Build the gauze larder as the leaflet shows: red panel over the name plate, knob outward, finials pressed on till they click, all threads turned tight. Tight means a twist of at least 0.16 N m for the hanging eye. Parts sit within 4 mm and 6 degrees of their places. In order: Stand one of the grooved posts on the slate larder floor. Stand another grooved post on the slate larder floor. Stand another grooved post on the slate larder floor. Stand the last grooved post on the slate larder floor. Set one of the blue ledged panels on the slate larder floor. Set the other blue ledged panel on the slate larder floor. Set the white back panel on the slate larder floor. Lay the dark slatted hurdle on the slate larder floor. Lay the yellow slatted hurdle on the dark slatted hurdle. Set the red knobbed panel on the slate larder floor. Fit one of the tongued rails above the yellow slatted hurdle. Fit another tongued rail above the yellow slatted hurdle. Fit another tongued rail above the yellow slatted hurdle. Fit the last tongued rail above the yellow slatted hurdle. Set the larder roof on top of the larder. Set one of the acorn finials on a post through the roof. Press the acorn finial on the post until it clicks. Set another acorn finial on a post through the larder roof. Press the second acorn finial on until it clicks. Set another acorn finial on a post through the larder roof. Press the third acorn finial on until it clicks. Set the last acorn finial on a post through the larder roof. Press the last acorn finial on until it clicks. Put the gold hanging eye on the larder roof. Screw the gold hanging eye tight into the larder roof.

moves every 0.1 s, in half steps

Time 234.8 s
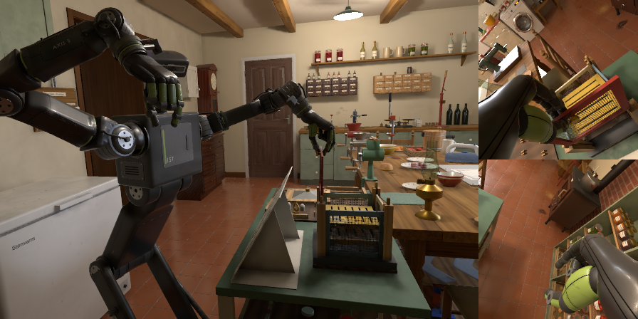C510 R460514420500600500587500451022t515521624i515572625m506543574r490540566l479539560e368494431 L566549512501600502404501528002t515463624i523446625m506447625r490457556l478459551e534507596

L499508502
L499510502500502500500
L499508502
L498504504
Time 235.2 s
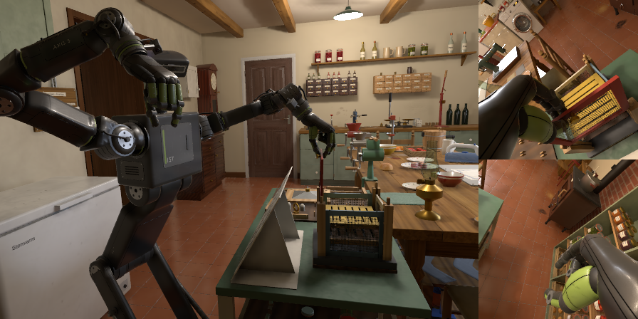C510 R460514420500600500587500451022t515521624i515572625m506543574r490540566l479539560e368494431 L566551512501600502404500529002t515463624i523446625m506447625r490457556l478459551e534508596

Lt500489497
hold
hold
L499512506498500499500e499500506
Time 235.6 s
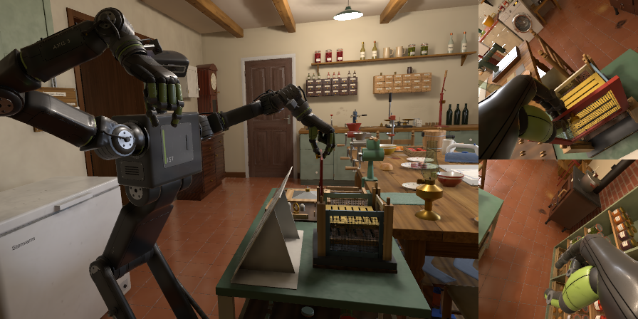C510 R460514420500600500587500451022t515521624i515572625m506543574r490540566l479539560e368494431 L566551512501600502404501529002t515463625i523446625m506447625r490457556l478459551e534508596

L500528509496500500500
L499534511494500499500
L499534511494500499500
L500538509
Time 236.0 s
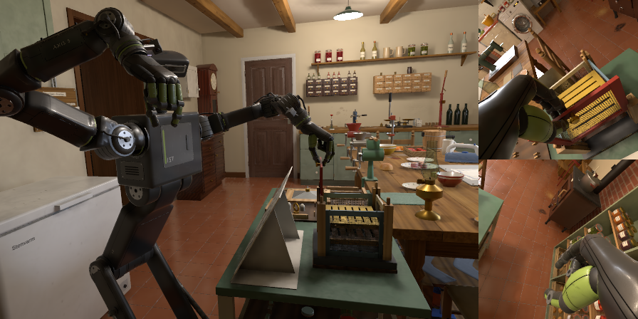C510 R460514420500600500587500451022t515521624i515572625m506543574r490540566l479539560e368494431 L566559514502600498404502529002t515463625i523446625m506447625r490457556l478459551e534511600

L499546506497500501500
L498554504
L498560504e504520500
L498556504
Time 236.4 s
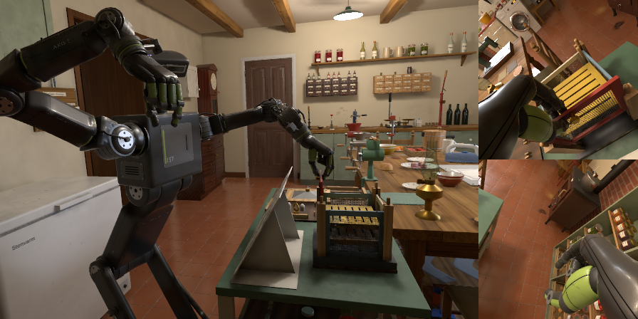C510 R460514420500600500587500451022t515521624i515572625m506543574r490540566l479539560e368494431 L566571514501600497404502529002t515463625i523446625m506447625r490457556l478459551e535516600

L498544504
L498524504
hold
L499498502
hold
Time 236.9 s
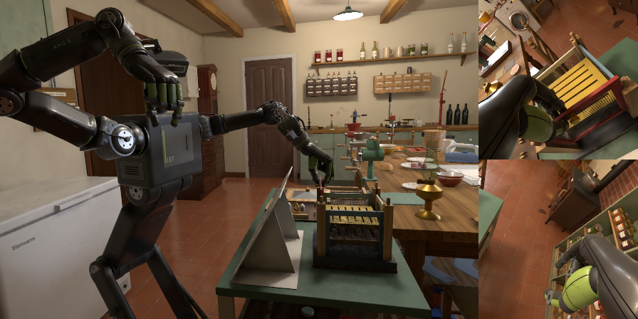C510 R460514420500600500587500451022t515521624i515572625m506543574r490540566l479539560e368494431 L566576514501600497404502529002t515463625i523446625m506447625r490457556l478459551e536519600

L499502502
L501526503
L501552503
L499558502
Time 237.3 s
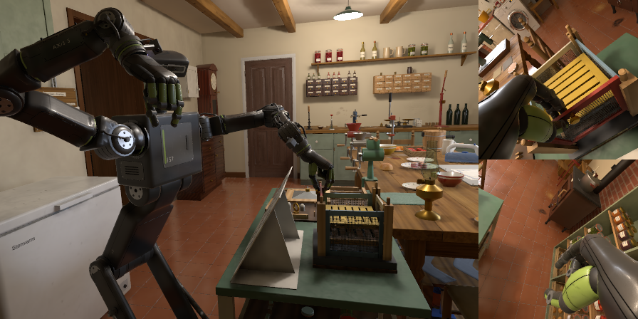C510 R460514420500600500587500451022t515521624i515572625m506543574r490540566l479539560e368494431 L566584514501600497404502529002t515463625i523446625m506447625r490457556l478459551e536522600

L499550502499500497500
L499538502
L498528504500500500500
L498514504
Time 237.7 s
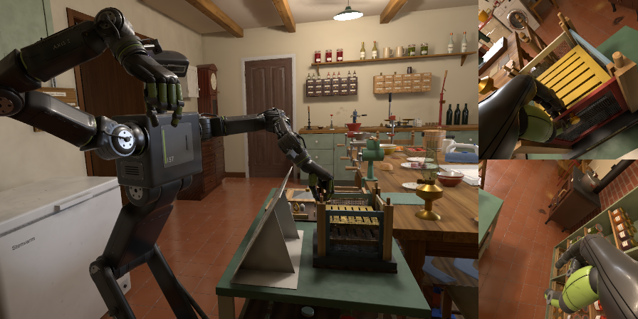C510 R460514420500600500587500451022t515521624i515572625m506543574r490540566l479539560e368494431 L566591514502600497404502529002t515463625i523446625m506447625r490457556l478459551e537527599

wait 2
Lt500494498i500503499m500503498
Lt501500500i500501500m500501500
Lt500502500i500498500m500498500
Lt500504500i500496500m500496500
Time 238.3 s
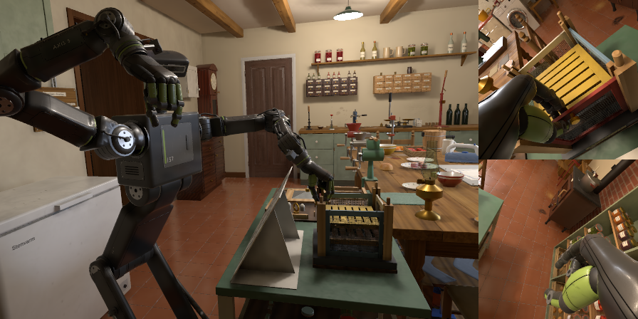C510 R460514420500600500587500451022t515521624i515572625m506543574r490540566l479539560e368494431 L566591514502600497404502529004t515465625i523445626m506446625r490457556l478459551e537527599

Lt500509500i501488501m500488500r500501502l500501501
Lt500508499i500490500r500500504l501503503
Lt500505500i500494500r500501505l501502505
Lt500501500m500498500r500503505
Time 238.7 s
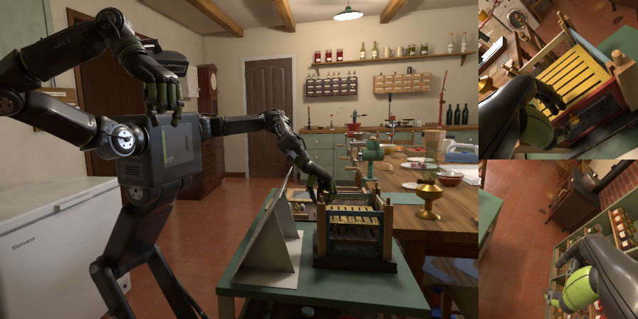C510 R460514420500600500587500451022t515521624i515572625m506543574r490540566l479539560e368494431 L566592514502600497404502529023t515473625i523435626m506434625r490458560l479461555e537527599

Lr500503504
Lr500502503l500499503
Lr500500502l500500504
Lr500500502l500500503
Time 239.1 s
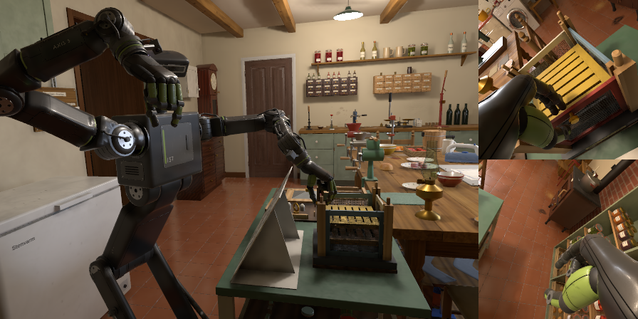C510 R460514420500600500587500451022t515521624i515572625m506543574r490540566l479539560e368494431 L566592514502600497404502529023t515472625i523434626m506434625r490460564l478461558e537527599

hold
Lr500500501
hold
L499484502t500503500i500496500m500496500e499486502
L499458502e497472501
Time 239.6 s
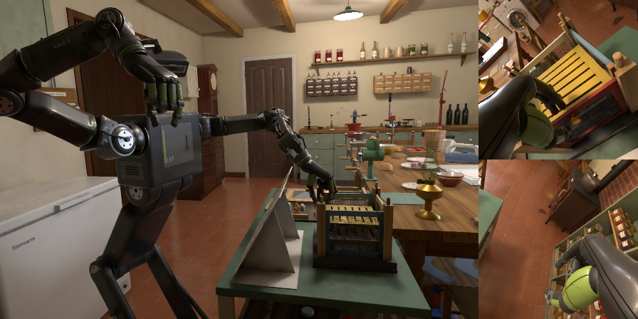C510 R460514420500600500587500451022t515521624i515572625m506543574r490540566l479539560e368494431 L566589514502600497404502529026t515474625i523433626m506433625r490460566l478461559e537526599

L499432502
L499420502
L506426523503510499500
L516448559505530498500
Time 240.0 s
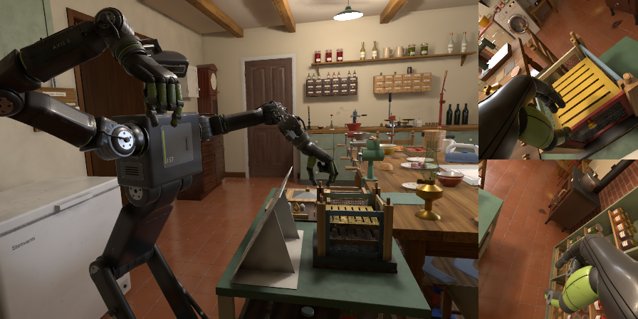C510 R460514420500600500587500451022t515521624i515572625m506543574r490540566l479539560e368494431 L567574517502600498406503534030t515475625i524431626m506431625r490460566l478461559e535519602

L525476593508548498500
L532502614512558495500e459514616
L527518623513564493500e450518612
L515522621511566492500
